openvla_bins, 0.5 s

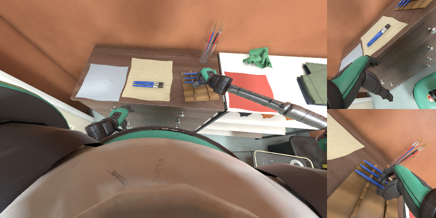R 215 -166 647, -1 16 99, -6 -98 16, 18, tips 15 31 124, 24 63 125, 6 63 125, -10 40 66, -21 39 59. L -184 61 573, 0 38 92, -15 91 -38, 96, tips 15 12 123, 21 -106 124, 4 -106 125, -13 -107 122, -28 -104 102. Base. Head 9 66. Camera 720, 0 -38 -92

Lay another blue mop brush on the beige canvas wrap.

128 129 132 128 128 128 42 128 130 128 128 126 128 128 126 128 128 128 128 128 128 128 128 128 128 128 128 128 255 128 128 128 128 128 128 128 128 128 128 128 128 128 128 128 128 128 128 128 128
